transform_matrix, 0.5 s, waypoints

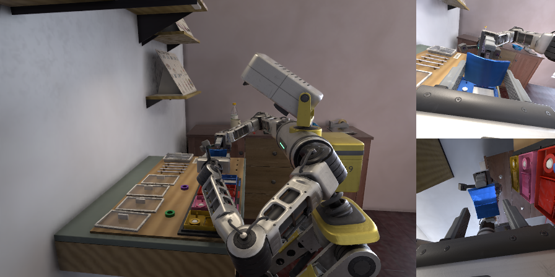R 339 -105 169, 7 100 -1, 0 -1 -100, 64. L 341 -67 168, -7 -100 0, -100 7 0, 73. Base. Camera 296 911 479, 8 -97 -24, -100 -8 -2
right matrix: 0.997 -0.003 0.071 0.339 -0.071 -0.009 0.997 -0.105 -0.002 -1.000 -0.010 0.169; gripper: 0.064
left matrix: 0.002 -0.997 -0.073 0.341 -0.005 0.073 -0.997 -0.067 1.000 0.002 -0.004 0.168; gripper: 0.073
base: 0.000 0.000 0.000

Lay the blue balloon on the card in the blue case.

right matrix: 0.997 0.001 0.071 0.340 -0.071 0.002 0.997 -0.068 0.001 -1.000 0.003 0.170
